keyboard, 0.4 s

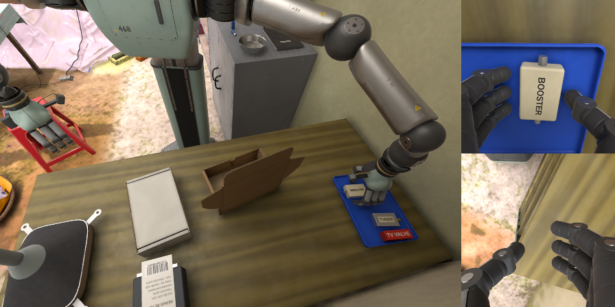R -535 532 405, 11 99 -7, 71 -13 -69, 30, tips 0 -24 145, 23 23 146, 0 23 146, -23 23 146. L 454 648 297, -1 100 0, -7 0 100, 60, tips 0 39 145, 23 -38 146, 0 -38 146, -23 -38 146. Base. Camera 674, 2 82 57, 100 -2 0

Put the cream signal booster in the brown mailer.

R> x1 L> f2
